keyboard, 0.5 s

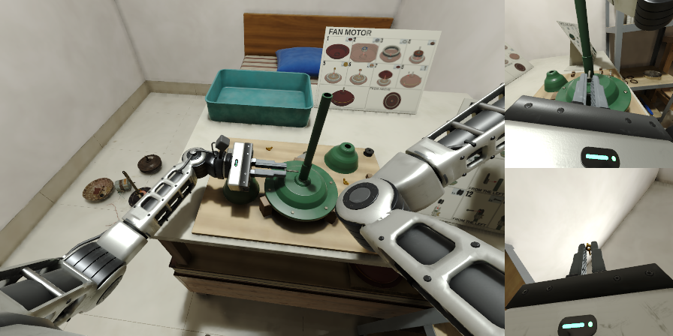R 536 -16 331, 68 -65 33, -55 -15 83, 10. L 70 381 327, 99 0 -11, -11 34 -93, 9. Base. Head 8 49. Camera 512, 0 75 66, 100 0 0

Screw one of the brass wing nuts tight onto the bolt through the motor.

R> a36 r23 s38 k1 e7 l19 x10 L> x9
